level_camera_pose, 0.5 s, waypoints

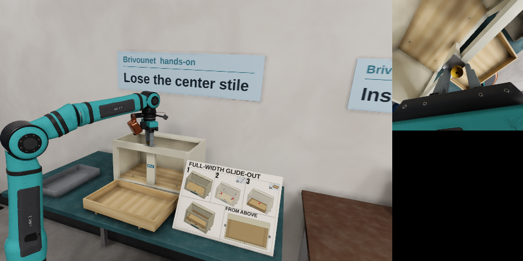R -226 398 1214, 0 100 -1, 57 0 -82, 36. Base. Camera 687, 1 26 97, 100 -4 0
R444599554500600499557500418036 B500500500

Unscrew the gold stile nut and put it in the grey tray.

R443599554500600500459500409036
